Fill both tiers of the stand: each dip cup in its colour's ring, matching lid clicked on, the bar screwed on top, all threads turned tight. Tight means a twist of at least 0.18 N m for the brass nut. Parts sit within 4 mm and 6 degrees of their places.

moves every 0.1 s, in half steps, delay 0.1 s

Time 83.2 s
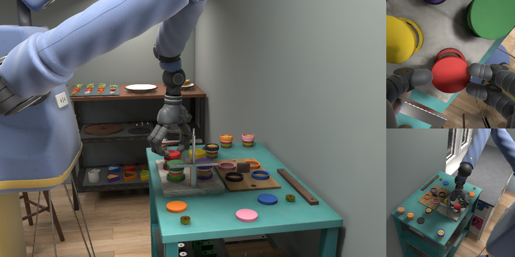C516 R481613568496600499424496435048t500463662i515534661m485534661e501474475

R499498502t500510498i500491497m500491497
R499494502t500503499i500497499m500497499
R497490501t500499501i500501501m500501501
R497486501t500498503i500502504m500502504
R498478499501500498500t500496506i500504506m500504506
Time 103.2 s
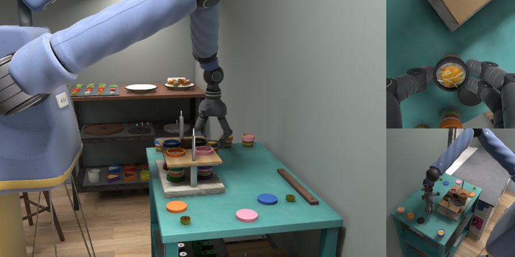C516 R519613609500600501413500549044t500465676i515531678m485532678e504475512

R509416461500482500500e471446454
R511416449499476502500e468442445
R512418445499472502500e466444446
R510418444500472500500e464448445
R508424439498470499500e462452443
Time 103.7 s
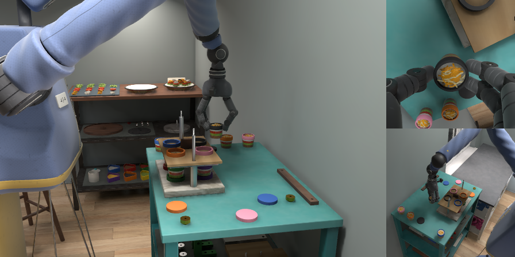C516 R522591596500600501404500529044t500465676i515531678m485532678e494459497

R497434435497470501500e461456440
R468464432497470501500e468468438
R440492435500472500500e474480438
R426508443500474500500
R428510452497478501500
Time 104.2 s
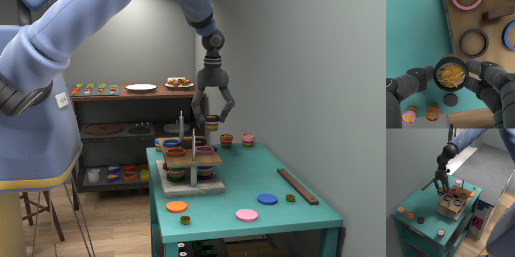C516 R512584578500600501400500503044t500465676i515531678m485532678e485451480

R446508467497484501500
R462504481499490502500
R480500491
hold
hold
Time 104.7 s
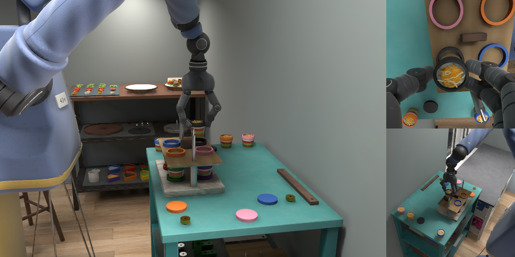C516 R504585573499600501400500494044t500465676i515531678m485532678e484451474

hold
R499510502
R499522502499500502500e513512506
R499526502
R499524504
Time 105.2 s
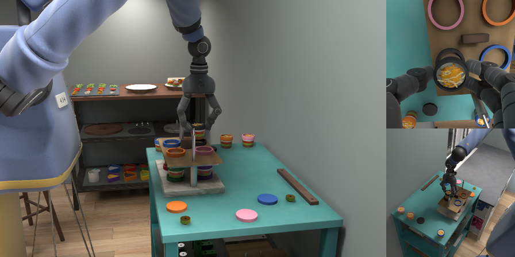C516 R504590572498600500400498494044t500465676i515531678m485532678e485452476

R497520503
R497514501
R497506501
hold
hold
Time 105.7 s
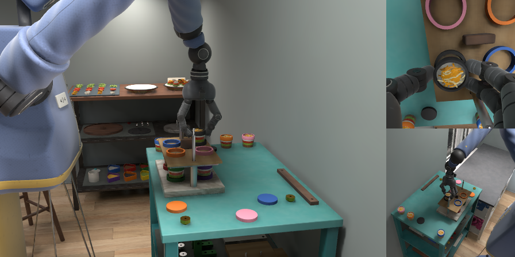C516 R504593573498600501400498494044t500465676i515531678m485532678e487454476

Rt500504499i500497499m500496499
R497496501t500500499i500499500m500499500
Rt500498500i500502500m500502500
Rt500498500i500503500m500503500
Rt500497500i500504500m500504500
Rt500494500i500507500m500507500
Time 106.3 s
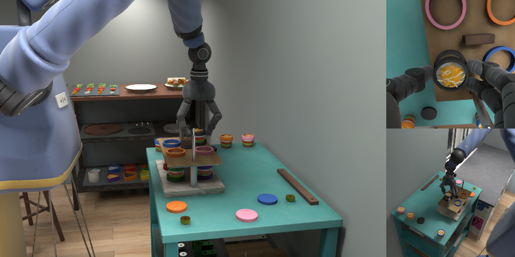C516 R504593573498600501400498494050t500462676i515534678m485535678e487454476

Rt500495501
Rt500498501m500504500
R499494502t500498501i500504500m500503500
R499480502
R499460504m500502500
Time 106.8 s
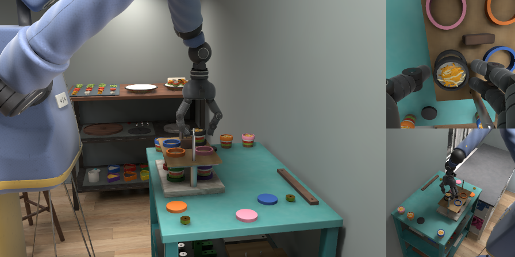C516 R505592573498600501400498494062t500457677i515541678m485541678e487454476

R506436515500506500500e475472500
R517424531500512500500
R536444557500518500500
R552474577498522499500
R563494589498524499500e528514586
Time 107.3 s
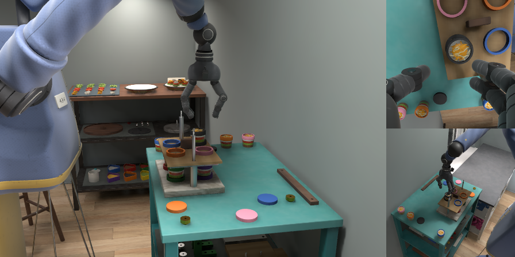C516 R512578583498600501400498506063t500457677i515542678m485542678e484449484

R564498592501526498500e525518587
R561500588501528498500e527524583
R561502588501530496500e528532586
R561510588501530496500e529538588
R559522588501530498500e529544590
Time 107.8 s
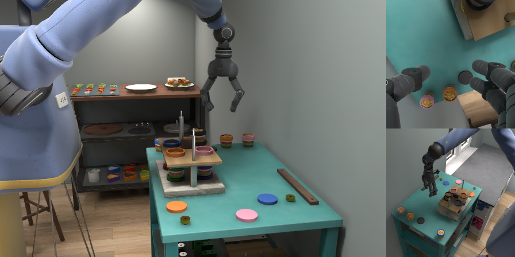C516 R529579607499600501405499532063t500457677i515542678m485542678e491455508

R560532586501530498500
R557540581501530496500
R554550577501530496500
R551558574499530496500
R550566570499528497500
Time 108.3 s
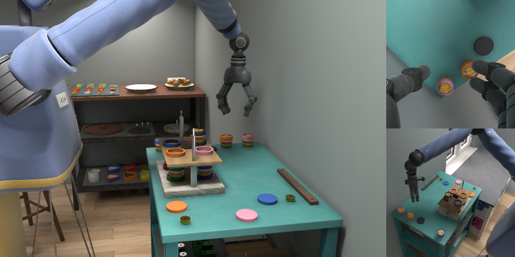C516 R545591628499600500418499557063t500457677i515542678m485542678e498471532

R548568569501526498500
R547566567501524496500e512576582
R543560561501520496500e505570580
R531546546501514496500
R519532530501510496500
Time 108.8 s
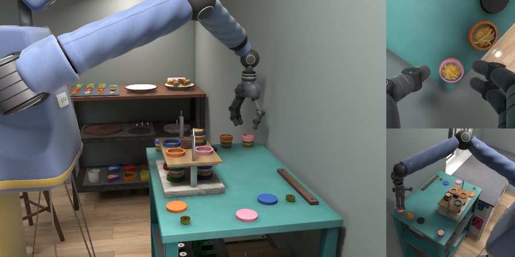C516 R557607645499600500431499572063t500457677i515542678m485542678e500488552

R511514512
hold
R498496499
hold
R498502499
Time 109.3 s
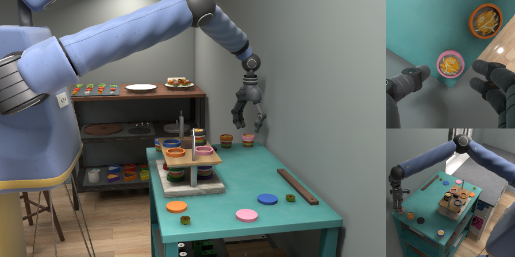C516 R558609646500600501432500574063t500457677i515542678m485542678e500491554

R500514500
R501528498
R499536497
R496538499t500505500i500496500m500496500
R496530501i500495500m500495500
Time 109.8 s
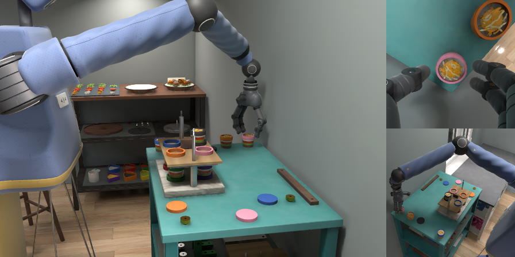C516 R558617646500600501432500574062t500458677i515541678m485542678e502496554

R498520499500500500500t500506500i500495500m500495500
R498510499t500506500i500495500m500495500
Rt500506500i500495500m500495500
Rt500506500i500495500m500495500
Rt500500499i500495500m500499500
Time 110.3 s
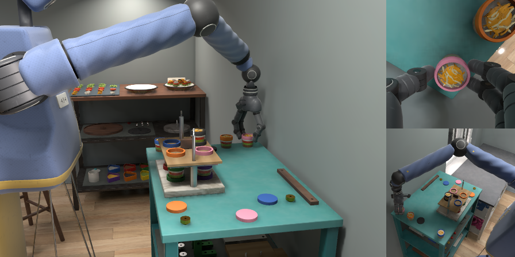C516 R558620646500600501432500574047t500466677i515535678m485535678e503498554

Rt500503499i500498500m500498500
Rt500507498i500497499m500495499
Rt500511497i500495498m500493498
Ri500494498
Rt500510498i500493499m500493499
R496496499i500493499m500493499
